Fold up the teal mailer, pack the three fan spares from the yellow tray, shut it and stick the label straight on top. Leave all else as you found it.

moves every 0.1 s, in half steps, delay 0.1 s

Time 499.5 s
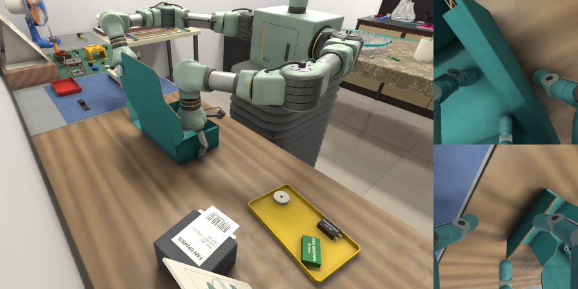C538 R422612485528590466558456431074t500455646i539522646m461522647e447562561 L482629411499600501564502423073t500545647i539478647m461478646e547565383

R513562484
R525544471
R535520458494500496500 Li500494502m497493502
R543504451484500487500
R543494446477500479500
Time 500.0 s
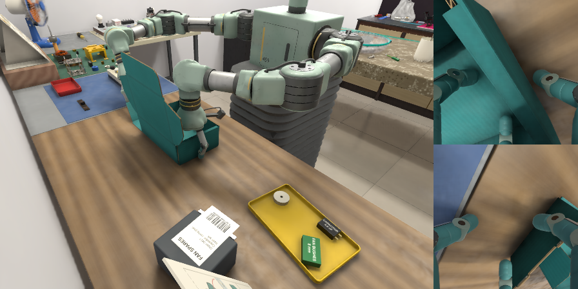C538 R425624481529590466558456431074t500455646i539522646m461522647e447568560 L482629411499600501564502423073t500545647i539478647m461478646e547565383

R546492448473500476500e502530493
R544492448474500478500e502528493 Lm496493501
R542494449477500481500e500524489
R540498454481500484500m500502500
R532498462485500489500
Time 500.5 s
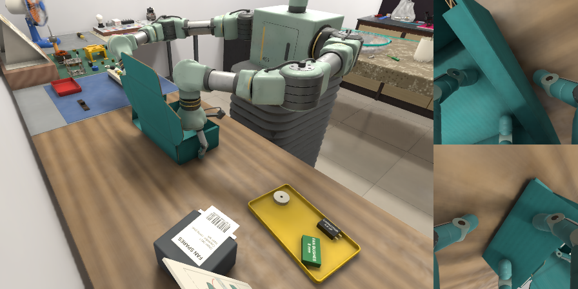C538 R435622470541577451549436441073t500455646i539522646m461521647e447574559 L482629411499600501564502423073t500545647i539478647m462478647e547564383

R525500471491500493500
R517500478 Li500494502
R513502484m500502500 Lm496493502
R510500487i500501500
R508498493497500499500 Lm495493502
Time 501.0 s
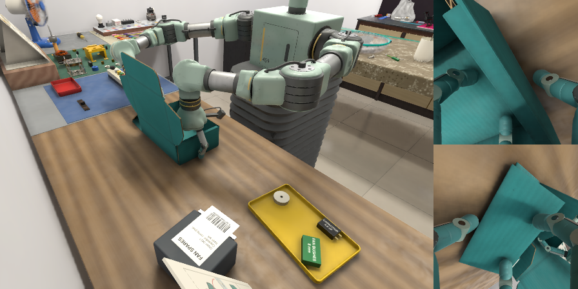C538 R440622464545571446546429446073t500455646i539522646m461523647e447577557 L482629411499600501564502423073t500545647i539478647m461478646e547565383

R503494497494500496500
R500490500490500491500m499500500
R497482503486500486500i501502501m499499500 Li500493501
R497474503480500482500
R497468503475500480500m500499500
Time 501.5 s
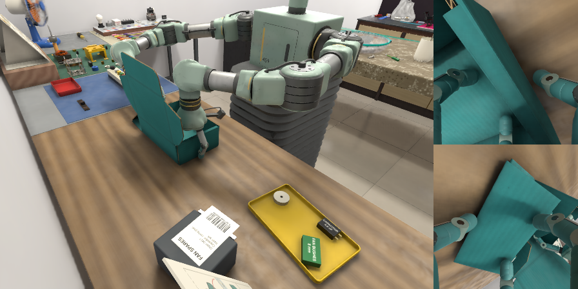C538 R441621463548566443543425449075t500453647i539522646m461523647e447579557 L482629411499600501564502423073t500545647i539478647m461478647e547565383

R498464501475500480500t500503500 Li500493502
R503460497477500481500
R506460489483500485500
R511464483487500490500t500504500 Lm494492501
R513472478494500496500i499499499
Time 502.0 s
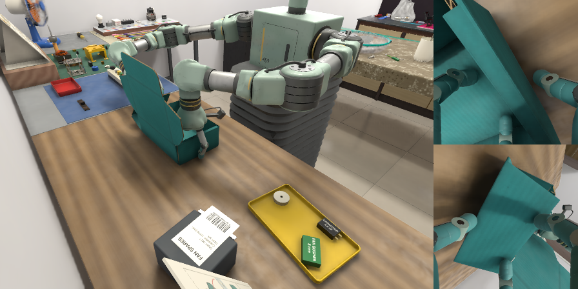C538 R441613463556549433531413463076t500453647i539524647m461523647e448582560 L482629411499600501564502423073t500545647i539478646m461478647e548565383

R515480473503500503500t500504500
R519490467513500510500
R526498462522500517500
R529502459528500523500i501500500
R530500456533500530500t500499500
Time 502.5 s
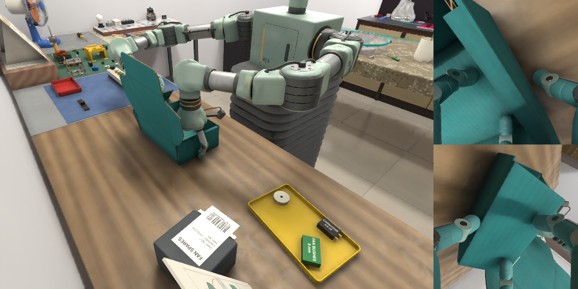C538 R444609458555553435534415459072t500457646i538523646m461523646e447579556 L482629411499600501564502423073t500545647i539477646m461478646e547565383

R530498456536500531500
R528496457537500533500
R527496459537500533500t500499500m499499500
R525498460537500533500t500499501
R520500469532500526500t500499501 Li501493502
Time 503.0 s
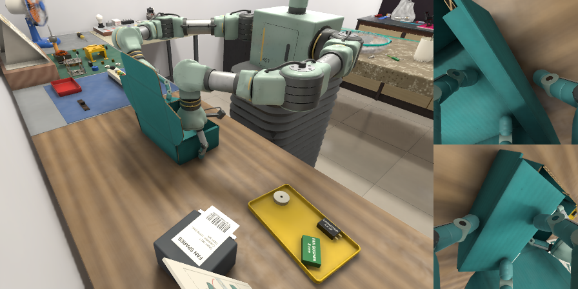C538 R449610450540578452550438440073t500456646i539523646m462523646e445568545 L482629411499600501564502423073t500545647i539477646m461477646e547565383

R510502481520500518500
hold
hold
R497500499m499500501 Li501494502
R499500498
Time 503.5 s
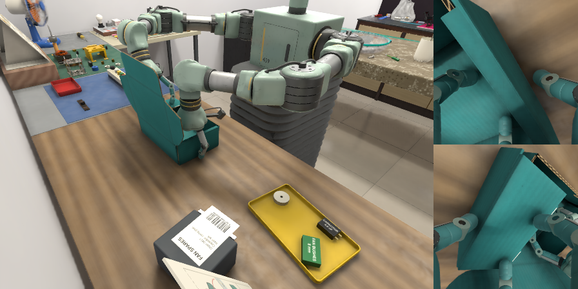C538 R452610446530588464557453432074t500455647i539523646m461522646e446561537 L482629411499600501564502423074t500545647i539477646m461477646e547565383

R500500496503500501500
R504504483513500512500t500501499 Lm494493502
R507508474526500522500 Li502494502
R512516470535500529500
R511524474538500530500i494497494m505498495 Li502494502
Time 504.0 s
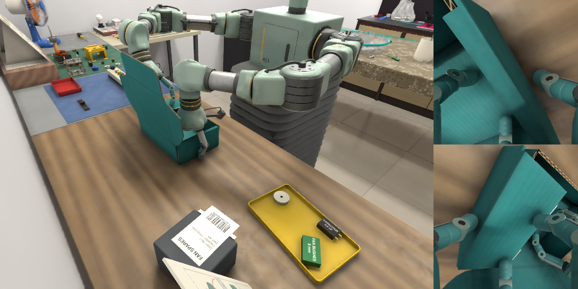C538 R452611445525592470559461430075t500454647i539523646m461522647e446558532 L482629411499600501564502423073t500545647i539477646m461477646e547565383

R511534483536500531500i488493486m511494486
R505538491533500530500i489493488m511494487
R502538499527500524500i491494493m510494491
R499534503519500516500i501501501m499500501
R495532504t500516497i490494496m510494497 Lm494494502
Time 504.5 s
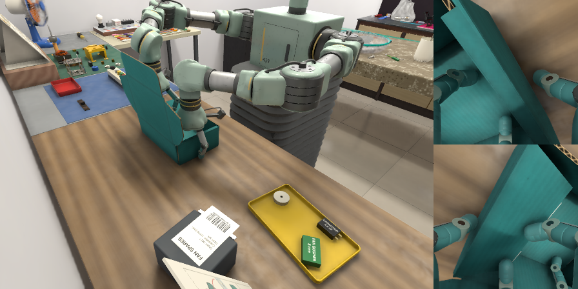C538 R453618442504600495564494424055t500455646i526515633m473516634e451551515 L482629410499600501564502423074t500545647i539477647m461477647e547565383

R496530506505500502500t500529492i480489489m521488489 Li502495502
R494528507t500535486i474485481m527484481
R498528505t500528489i483490488m518489488 Lm493494501
R502528499t500524484i487492492m513491490
R504528499t500520479i489494495m511493494 Lm494492501
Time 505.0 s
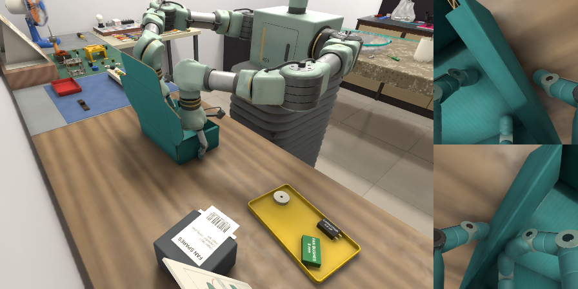C538 R451623445499600501564501423013t500473641i507504622m493505623e451552513 L482629411499600501564501423073t500545647i539479647m461479647e547565383

R504530499t500517480i491495496m509495495 Lm494492501
R502526499t500512487i494498499m506498498 Lm494492501
R502520499t500506495i498500501m502500500
R502518499t500503499i501501503m499502502 Li503493501
R503516501t500501501i503502503m497502503
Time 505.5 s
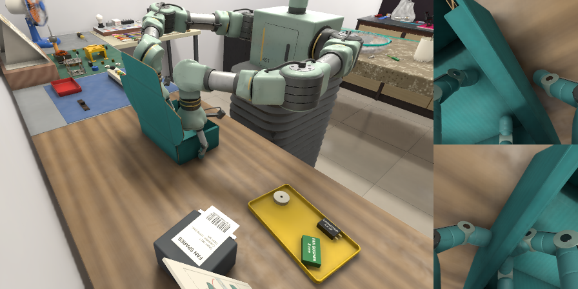C538 R450626445500600500564500423011t500475629i506504624m493504625e451554514 L482629411499600501564502423073t500545647i539478647m461478646e547565383

R501514502t500500502i504502503m496502503
Rt500499502i505501503 Li503494502
Rt500498503m497501502
R502510499t500501502i500498501m500499501
Rt500503500i498497499m502498499
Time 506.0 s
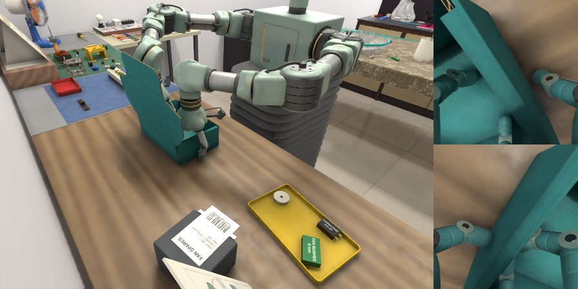C538 R450627445500600500564500423018t500474630i510507628m489507628e450555514 L482629410499600501564502423074t500545647i539477646m461477646e547565383

Rt500504499i497497498m503497498 Li503495502
Rt500503499i497497498 L503522503
Ri498498499m501498499 L503504501m493494502
Rt500502500i500498500m500499500 L501480502
Rt500501501i501499501 L498444501
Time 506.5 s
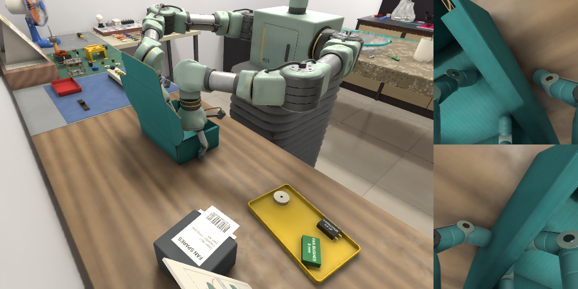C538 R450628445500600500564500423016t500475630i509507628m490507628e450556514 L483629410499600501564501423074t500545647i539477647m461476647e547565383

R501500502498500501500m499500501 L496406501i501500500m498499500
Rt500500501i502499501m498500501 L496382501i498504499m504504499
L500382511i498505499m505505499
Ri502499501m498500501 L508402542501500504500i498503499m504504499
Rt500500501 L517424577505500507500
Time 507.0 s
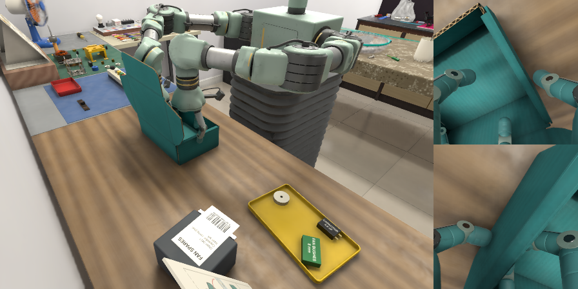C538 R450628445500600500564500423017t500475630i509507628m490507629e450555515 L482611411500600500564500423077t500545647i540476647m458475647e547552384

L523444603506500509500
Rt500501501i501499500m500499500 L518456613506500510500m501501500
Ri500498500 L504472619506500510500
Rt500501500 L490490622506500510500
L477504623506500509500
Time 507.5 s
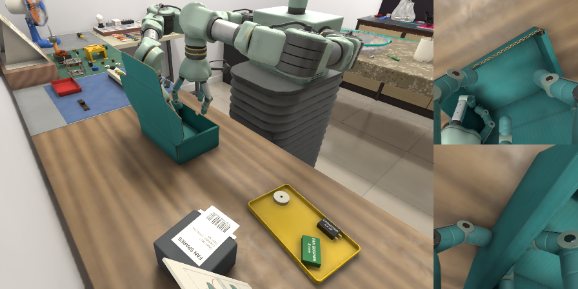C538 R450628445500600500564500423018t500475630i510507629m489507629e450555514 L484599431493600503564507423074t500545647i539477647m461477647e544547388

L469514619506500509500
L461530610506500510500
Ri501499500 L457546594506500510500
L462548568506500509500
Rt500500501 L473540545505500507500
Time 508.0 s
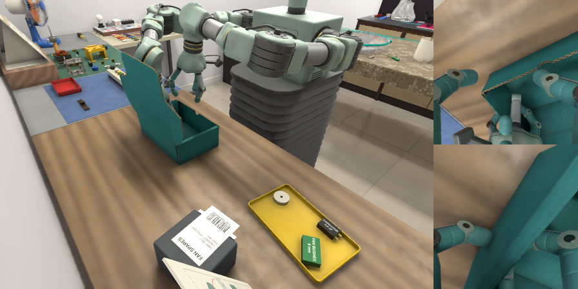C538 R450628445500600500564500423018t500475630i509507629m489507629e450555514 L477603456487599507563514424074t500545647i539477647m461477647e532552400

L485524521
Rt500501501i500498500
L501500502
hold
hold
hold
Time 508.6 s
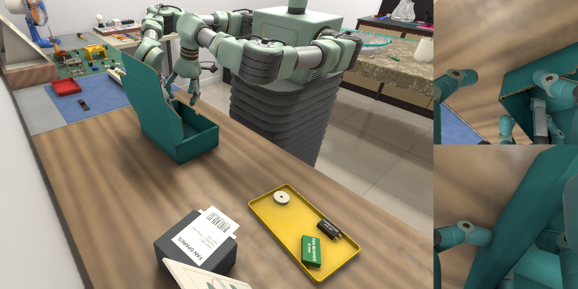C538 R450628445500600500564500423017t500475630i510507629m489507629e450555514 L473609462484598509563517424074t500545647i539477647m461477647e528557404

Rt500504500i497497500m503497500
Rt500503501i499498501m502498501 L503498497
Rt500502501i500498501m501499501
Rt500501501i501499501m499500501
Rt500500501i502499501
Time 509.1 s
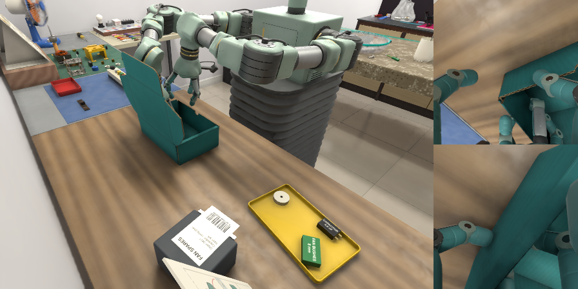C538 R450628445500600500564500423015t500476631i509507630m490507630e450555515 L473609462484598509563517424074t500545647i539477647m461477647e528557403

Ri502500502m498500501
Rt500500501
Ri502500501m498500501
Ri502499501 L504502499
Rt500499501 L504508499
L504514499
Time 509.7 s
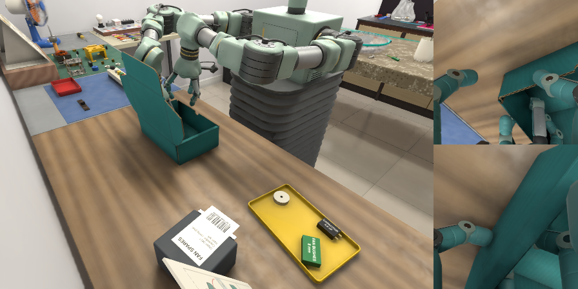C538 R450628445500600500564500423018t500476631i510508631m488508631e450555515 L473609462484598509563517424074t500545647i539477647m461477647e528557403

L504518499
L504520499
Rm499500501 L506522500
L506528498
L506532498
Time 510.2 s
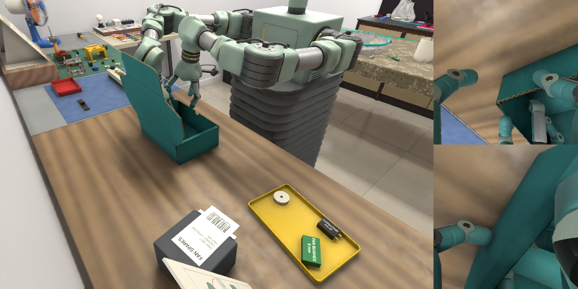C538 R450628445500600500564500423019t500475631i511508632m488508632e450555514 L473611461482598509562519424074t500545647i539477647m461476646e529559402

L506534498m500502502
Lm500503503
Rt500506499i495496496m506496496 L504532500m500504503
R501502502t500513494i486491488m515491488 L504528500m500505504
R499504503t500519490i479487480m521488480 L504520500m500505504
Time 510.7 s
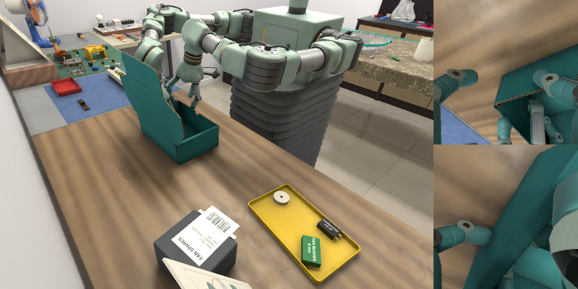C538 R450628445500600500564500423018t500475631i510507632m488507632e450556514 L474612461479597509562521424075t500545647i539477647m461475644e529561401

R499504503t500517490i484490484m517490484 L504508500m500505504
R498506505t500517491i484490486m517490486 L504500500m500505504
R498506505t500513494i486492489m515493489 L503492501
R497508508t500510496i488493492m512494492 L501488502
R497512508t500507497i491495495m509495495 L501490502500500494500
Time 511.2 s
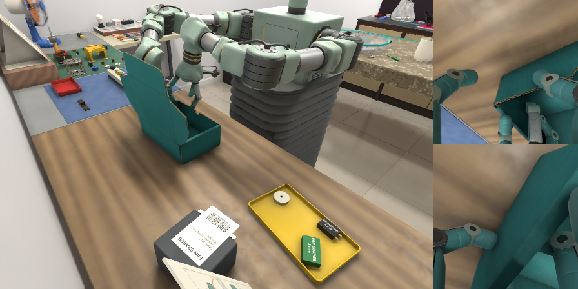C538 R449628446500600500564500423005t500482630i506504628m494504629e450556515 L474611461481598509562519424074t500545647i539477647m461477648e529560402

R497512508t500504499i494496497m506497497 L501492504
Rt500501500i497497499m503497499 Lm500498499
Rt500500501i499498500m501498500 L501496502m500497498
Rt500499501i500499500m500499500
Rt500498502i501499501m499499501
